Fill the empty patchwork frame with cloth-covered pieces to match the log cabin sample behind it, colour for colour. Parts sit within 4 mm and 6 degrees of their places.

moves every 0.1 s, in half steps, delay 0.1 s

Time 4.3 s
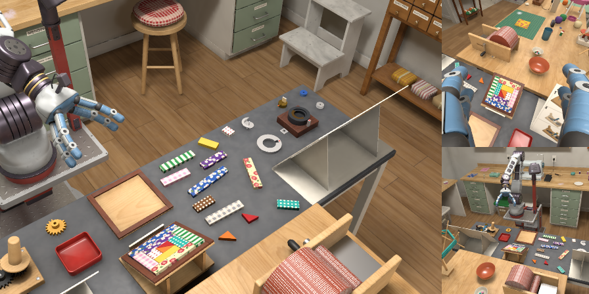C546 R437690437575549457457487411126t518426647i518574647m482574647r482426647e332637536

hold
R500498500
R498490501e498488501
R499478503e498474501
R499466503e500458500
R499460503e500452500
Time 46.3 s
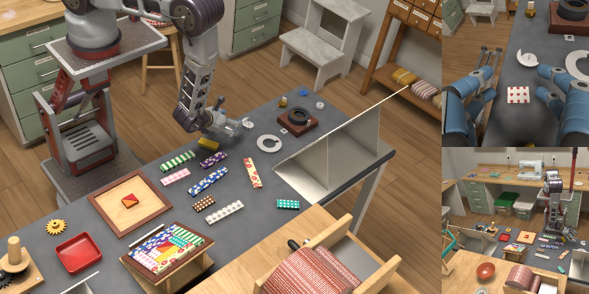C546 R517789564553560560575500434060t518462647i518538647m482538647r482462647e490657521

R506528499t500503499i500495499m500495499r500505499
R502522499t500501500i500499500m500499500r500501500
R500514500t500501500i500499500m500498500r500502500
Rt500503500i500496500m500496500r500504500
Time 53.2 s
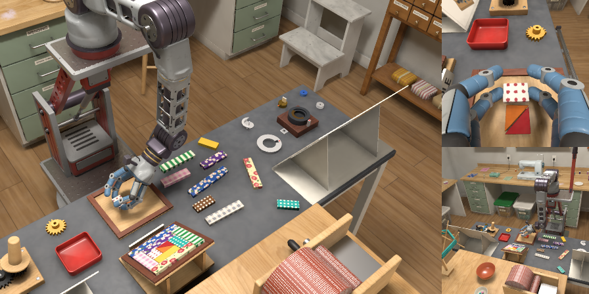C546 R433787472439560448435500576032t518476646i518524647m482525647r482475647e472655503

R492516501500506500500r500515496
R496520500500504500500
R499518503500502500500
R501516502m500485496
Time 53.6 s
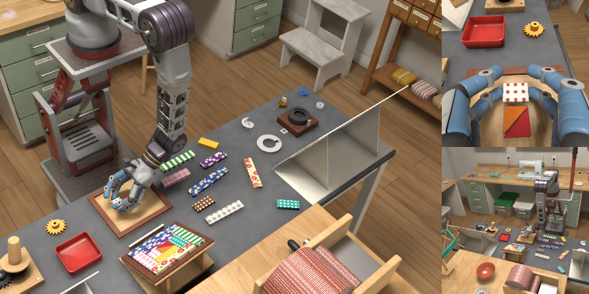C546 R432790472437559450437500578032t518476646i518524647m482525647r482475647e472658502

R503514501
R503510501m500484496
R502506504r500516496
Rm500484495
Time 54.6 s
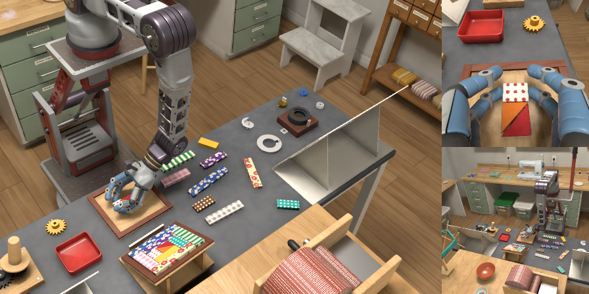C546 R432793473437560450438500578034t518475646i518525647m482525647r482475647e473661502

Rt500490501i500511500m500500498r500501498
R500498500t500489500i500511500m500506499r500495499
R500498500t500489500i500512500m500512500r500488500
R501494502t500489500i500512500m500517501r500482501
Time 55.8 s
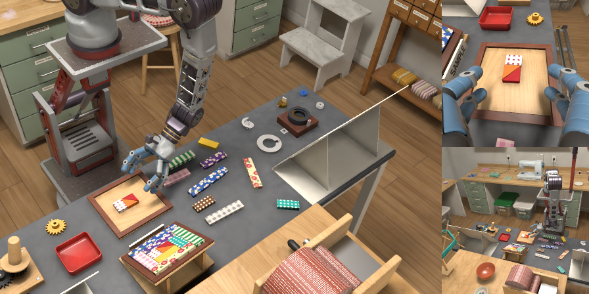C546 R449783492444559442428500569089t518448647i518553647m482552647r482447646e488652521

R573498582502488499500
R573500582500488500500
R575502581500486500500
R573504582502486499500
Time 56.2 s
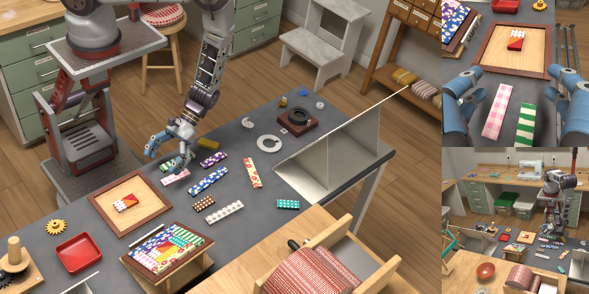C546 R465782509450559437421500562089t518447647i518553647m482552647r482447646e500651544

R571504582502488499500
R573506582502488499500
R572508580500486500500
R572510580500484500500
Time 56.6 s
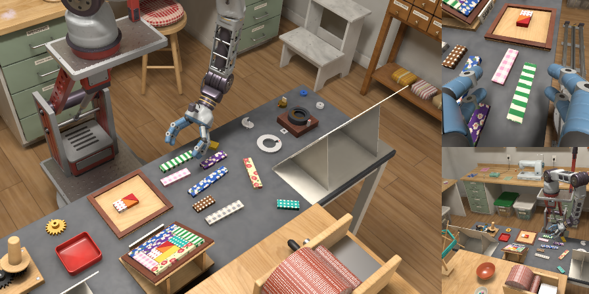C546 R481784526457560432416500554089t518447647i518553647m482552647r482447646e507651566

R571512578502482499500
R564514572502482499500
R544518551500484500500
R525520528500486500500
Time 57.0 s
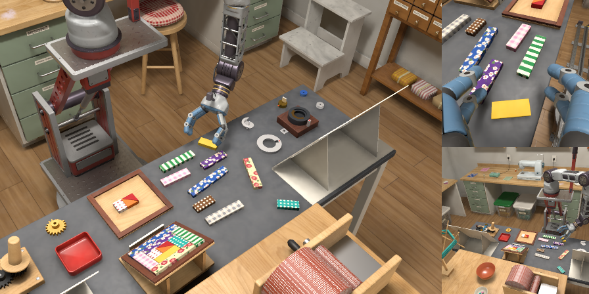C546 R496786542466560427409500542089t518447647i518553647m482552647r482447646e509654585

R511514510
hold
hold
R500500500
R500502500t500504500i500499500m500498500r500502500
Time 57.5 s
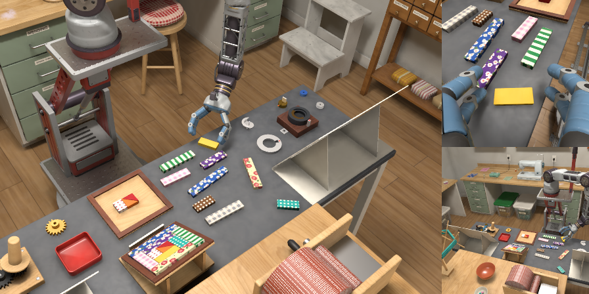C546 R498789544470560426408500538089t518447647i518553647m482552647r482447646e509657590

R504514498i500496500m500496500r500504500
R505524496500498500500t500506499i500495500m500495500r500506500
R505528496t500499500i500500499m500499500r500502500
R502524499i500500499m500499500r500501500
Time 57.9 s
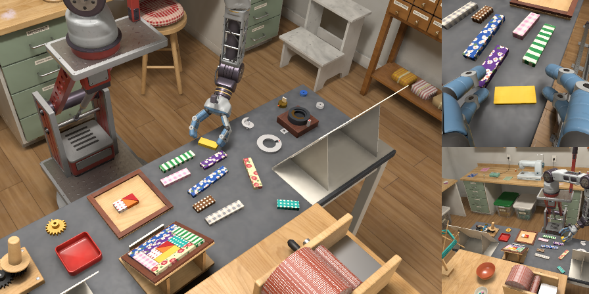C546 R498792544470560426407500537080t518453647i518549647m482548647r482452646e510659590

R500514500t500501500i500494500m500494500r500506500
R500504500502500499500t500500499i500499500m500499500r500500501
Rt500501500m500501500r500499500
Ri500502500r500497500
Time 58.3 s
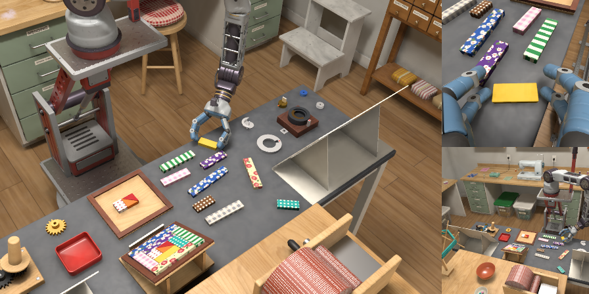C546 R499795544470561426407500537080t518452646i518547646m482546647r482454647e510662590

Rt500502500i500497500m500498500r500502500
Rt500505500i500494500m500495500r500505500
R500502500t500505500
Rt500504500i500495500m500495500r500505500
R500500500t500504500i500495500m500495500r500505500
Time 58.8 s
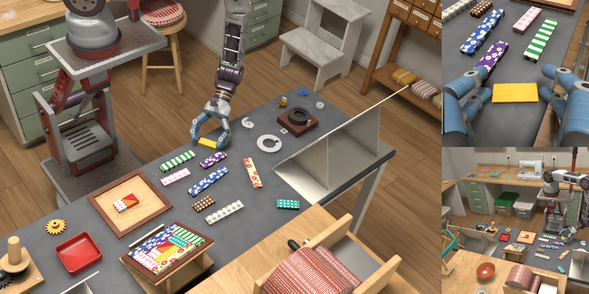C546 R499795544470561426407500537072t518456647i518544646m482544647r482456647e510662590

Rt500504500
Ri500496500m500496500r500505500
Rt500505499i500491499m500491499r500510499
R499496498t500505499i500490499m500489499r500512499
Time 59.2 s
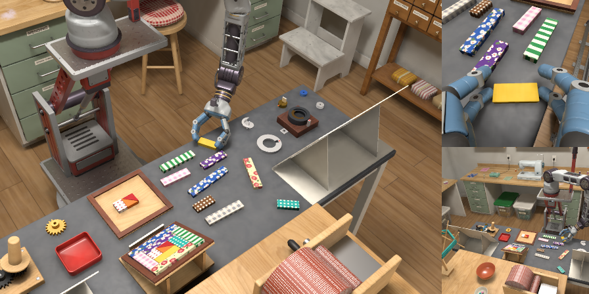C546 R499795544470561426407500537063t518460647i518539646m482541647r482459647e510662590

R495480493500496500500t500500501i500502500m500498500r500502500
R488464483500492500500t500498501m500497500
R468460457498482501500i500507501
R448464431498470501500m500496500
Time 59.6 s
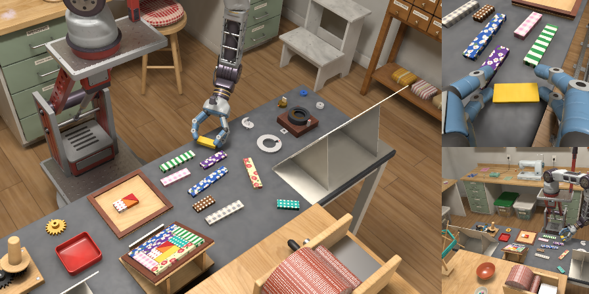C546 R497791542473561425406500535058t518462647i518536646m482541647r482459647e510658588

R434472415500466500500r500504500
R433480412500466500500m500495500r500504499
R431488408498468501500
R429490409498468501500r500505500
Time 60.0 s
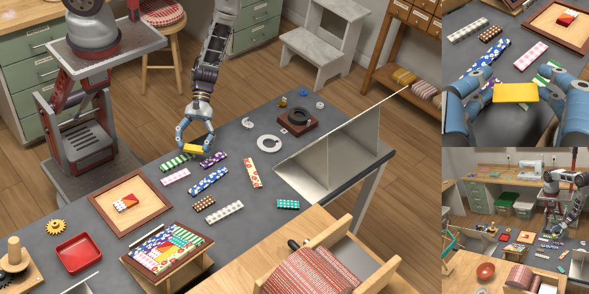C546 R485784525490561421401500512062t518461647i518539647m482541647r482459647e508653573

R429494409500470500500m500494500r500505500
R432496410500470500500m500494499r500506500
R436498414497470499500
R439498420497472499500m500494499r500507499
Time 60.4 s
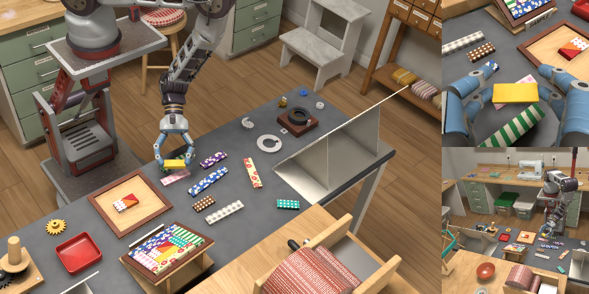C546 R471783506507561421400499490062t518461647i518539647m482541647r482459647e500658540

R442500423498474501500
R442500423500474500500m500493499
R442502423500472500500r500507500
R443504425497470499500r500508500
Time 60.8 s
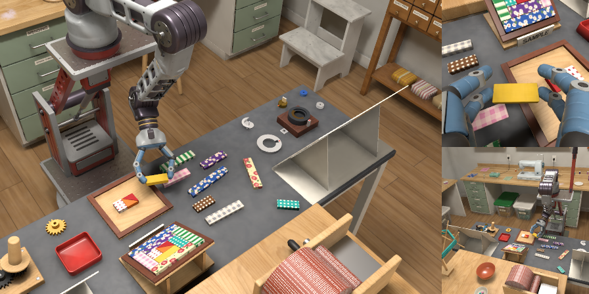C546 R459783490522561424404500472062t518461647i518539647m482541646r482459646e474661504

R446506426497468499500m500492500
R450508430500466500500r500509499
R455510437500462500500
R467512454498466501500r500509499
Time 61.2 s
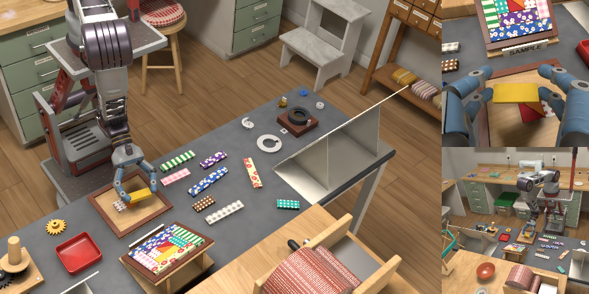C546 R449784475539561431413500451062t518461647i518539647m482541647r482459647e435659482

R480514474498476501500m500491499r500509499
R493512490500486500500
R496506495500494500500m500490499
Rr500510499
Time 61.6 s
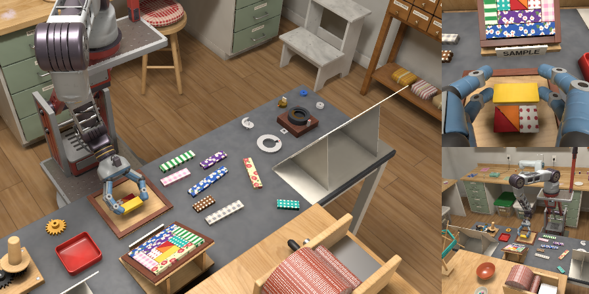C546 R445787469551560438423500436062t518461647i518539647m482541647r482460647e415659479

hold
Rm500489499
R501504497
R505512496500498500500
R505518498m500488499r500511499
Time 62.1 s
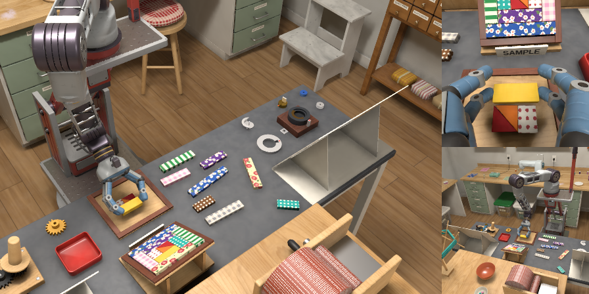C546 R444787469551560439423500436062t518461647i518539647m482541647r482460647e415659479

R502518499
R499518503
R496516502m500488498
R498512501r500512499
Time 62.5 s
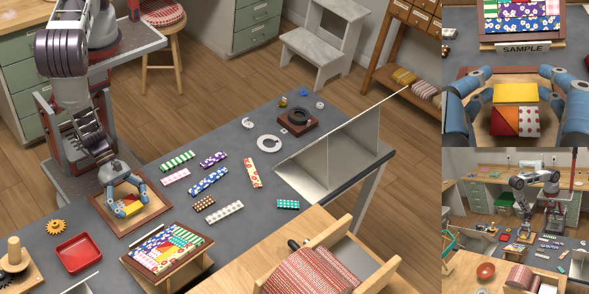C546 R445791469552560439424500435062t518461647i518539647m482540647r482460647e415663478

R499506503m500487498
R499504503
hold
Rr500513499
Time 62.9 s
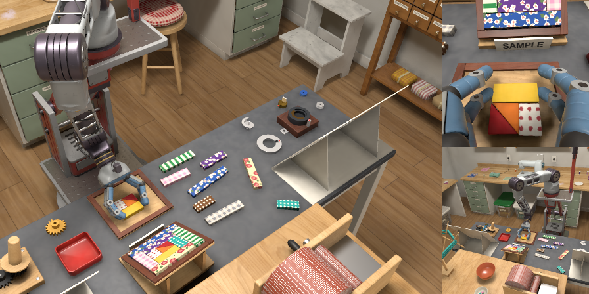C546 R445793469552560439424500435062t518461647i518539647m482540646r482459647e414665478

hold
Rt500499500r500513498
R500498500t500496500i500504500m500491499r500510499
Rt500492500i500508500m500495500r500505499
R500498500t500490500i500510500m500500501r500501500
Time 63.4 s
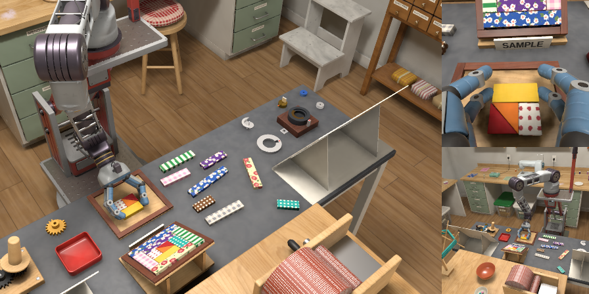C546 R445793469552560439424500435064t518460647i518540647m482540646r482460647e414665478

R500498500t500489500i500511500m500506501r500495500
R500496500i500508500m500508501r500492501
Rm500509500r500490500
R506488499500498500500m500508499r500492500
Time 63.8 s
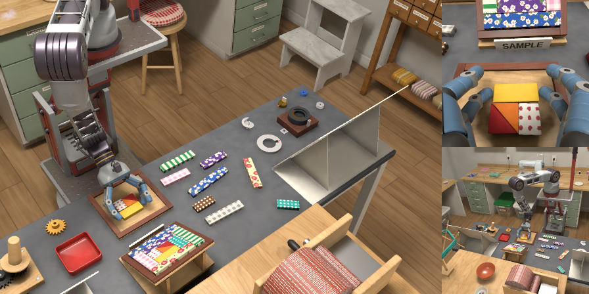C546 R445792469552560439424500435088t518448647i518552647m482545648r482455647e414665478

R516472502500496500500r500494500
R541464504500490500500r500497500
R573466507500484500500m500502500
R596476510497480499500m500501500
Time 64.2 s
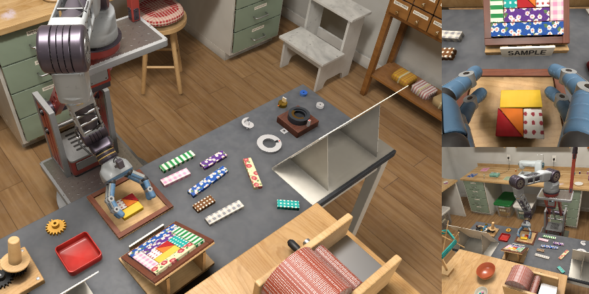C546 R449787469554560441426500432091t518447647i518553647m482553647r482447647e418659479

R605484511497478499500
R607490510499480498500
R607492510499482498500
R607494510499482498500
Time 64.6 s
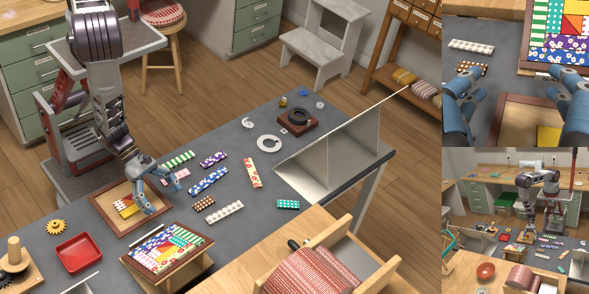C546 R470783472563559449437500422091t518447647i518553647m482554647r482447647e437654484

R607496510499482498500
R607498510499482498500
R607500510499484498500
R605500511500484500500
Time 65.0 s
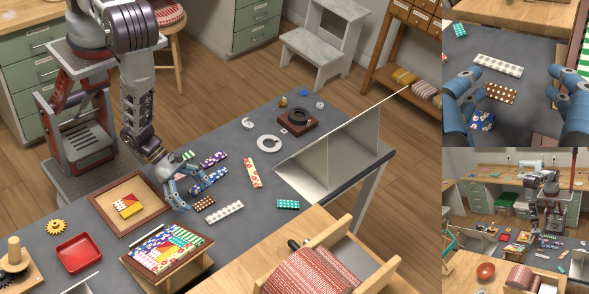C546 R494783474569558458448500415091t518447647i518553647m482554647r482447647e455652492

R605500511500482500500
R607500510499482498500
R608502512499482498500
R608504512499482498500
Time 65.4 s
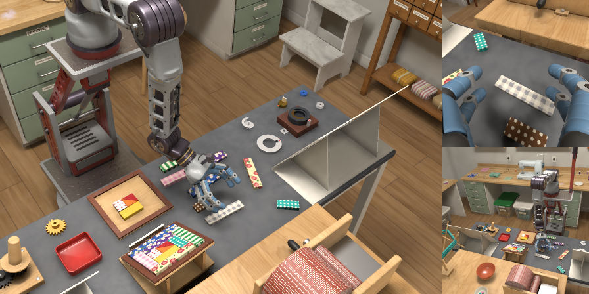C546 R517783477574558466459500409091t518447647i518553647m482554647r482447647e468652501

R605506511499482498500
R605508511499480498500
R605508511501478497500
R603510510501476497500
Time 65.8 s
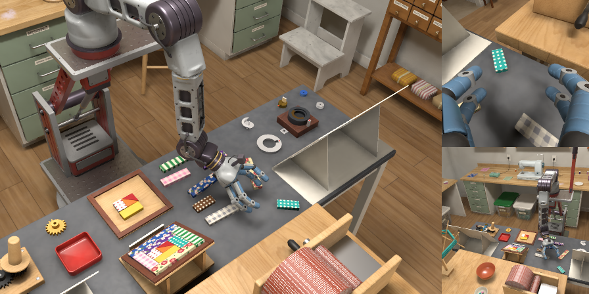C546 R540784480579557477472499404091t518447647i518553647m482554647r482447647e477656508

R595514508499472498500
R572516505499474498500
R538516503499482498500
R513512501500490500500
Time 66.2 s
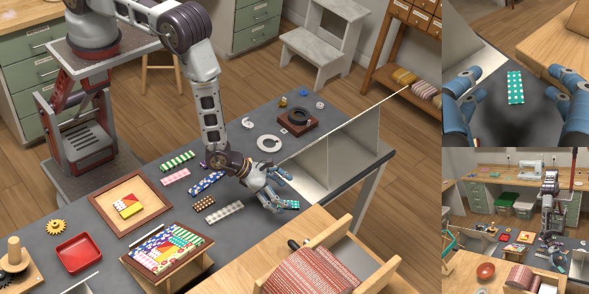C546 R560787482583556492491500400091t518446647i518553647m482554647r482447647e482665511

hold
hold
hold
Rr500499500
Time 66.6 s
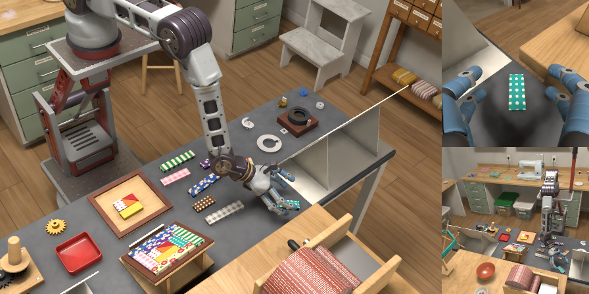C546 R562789482583556496495500400091t518447647i518553647m482554647r482447647e482667510

Rt500504500i500497500m500497500r500502500
Rt500507500i500493500m500493500r500506500
Rt500510500i500490500m500490500r500509500
Rt500509500i500489500m500489500r500511500
Ri500489500m500489500r500511500
Rt500504500i500489500m500489500r500511500
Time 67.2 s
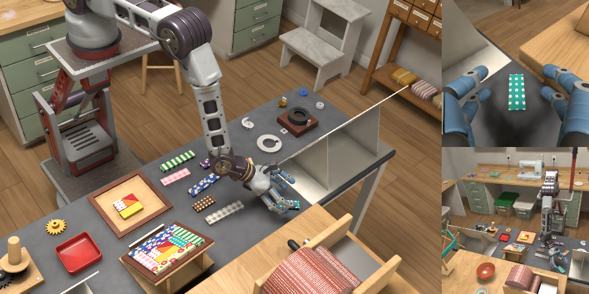C546 R562789482583555496495500400072t518457647i518544647m482544647r482455647e482667510

Rt500504500i500489500m500489500r500511500
Rt500507500i500495500m500495500r500506500
Rt500509500i500495500m500495500r500505500
Rt500505500i500496500m500496500r500504500
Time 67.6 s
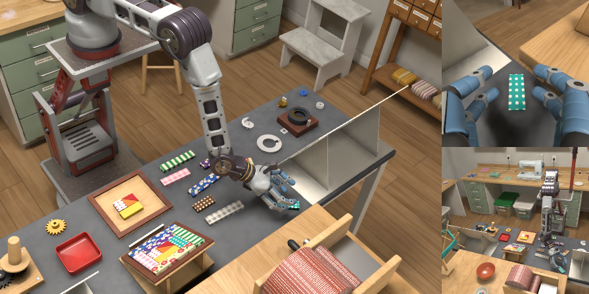C546 R562789482583555496495500400054t518463647i518532647m482532647r482467647e482667510

Rt500505500
Rt500504499i500495499m500495499r500506499
Rt500508498i500490497m500490497r500511497
Rt500502500i500499500m500499500r500502500
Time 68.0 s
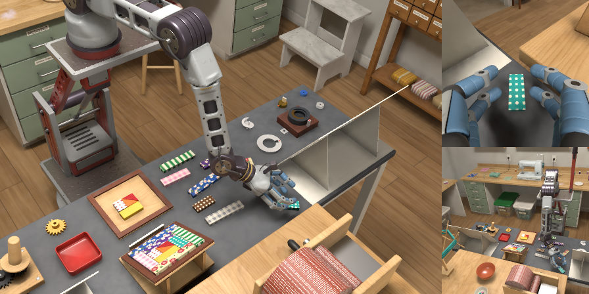C546 R562789482583555496495500400042t518470647i518528647m482528647r482471647e482667510

Rt500499501i500504501m500503501r500497501
hold
Rt500499500r500497500
Ri500501500
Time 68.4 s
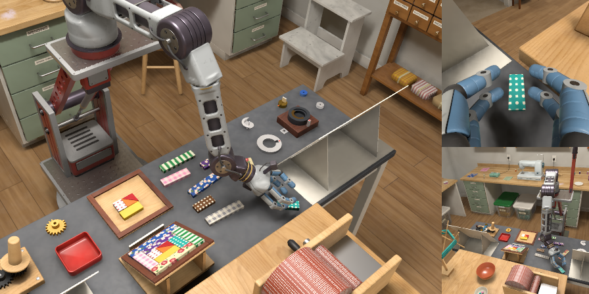C546 R562789482583555496495500400040t518472647i518528647m482528647r482473647e482667510

hold
R500508500
R499522498501498497500
R499530498
R499528498
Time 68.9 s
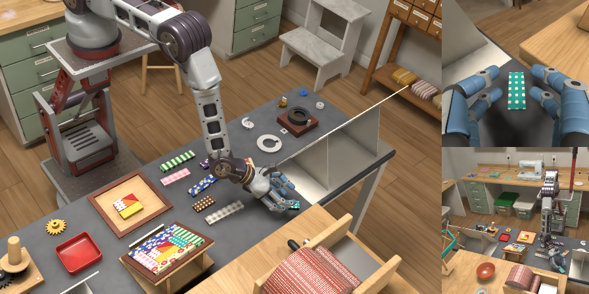C546 R562792482584555497496500400041t518472647i518528647m482528647r482472647e482669510

R500518500
R500508500
hold
hold
Rm500499500
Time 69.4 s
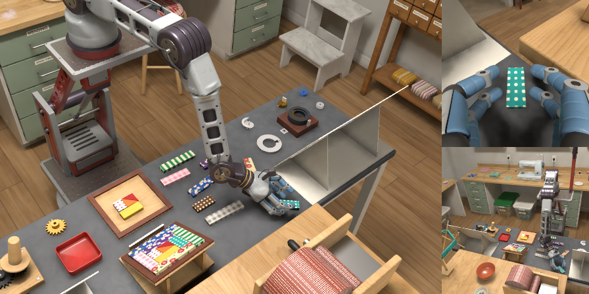C546 R562795482584555497496500400041t518472647i518528647m482528647r482472647e482674509

Rt500504500i500496500m500496500r500504500
R500502500t500505500i500495500m500495500r500505500
R500500500t500505500i500495500m500495500r500505500
Rt500505500i500495500m500495500r500505500
Rt500505500i500495500m500496500r500505500
R500502500t500503499i500496499m500496499r500504499
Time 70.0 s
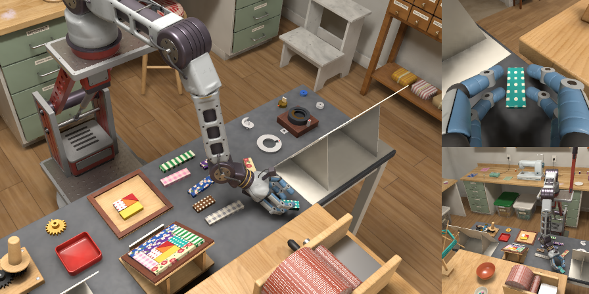C546 R562795482584555497496500400029t518478647i518523647m482522647r482477647e482674509

Rt500505498i500492497m500491497r500509497
R500496500t500505498i500491497m500489496r500511496
R496482506
R489466516
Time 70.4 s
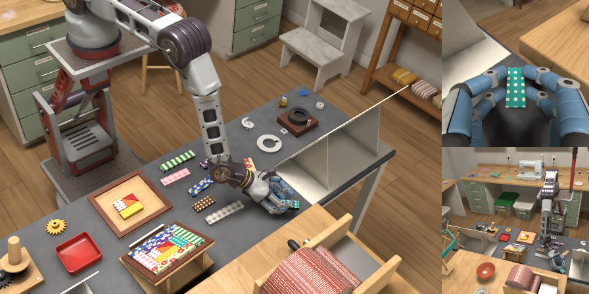C546 R562795482584555497496500400015t518484645i518515644m482520646r482479646e482674509

R472464541500498500500
R456468565500494500500t500496502i500507503m500499501r500502501
R448478580500494500500m500498501
R445488583500494500500
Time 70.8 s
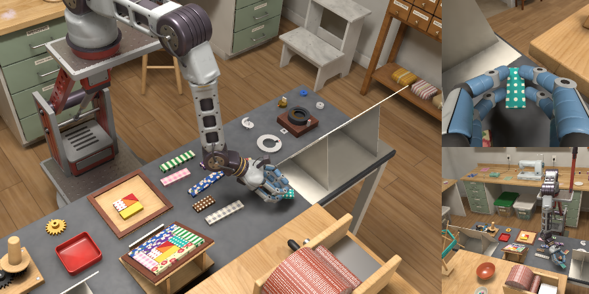C546 R556788490584555498498500400012t518485645i518513644m482521646r482479646e482663511

R442494587500494500500
R442496587500494500500m500496499r500504499
R443498584500494500500
R443502584500494500500m500495498r500505498
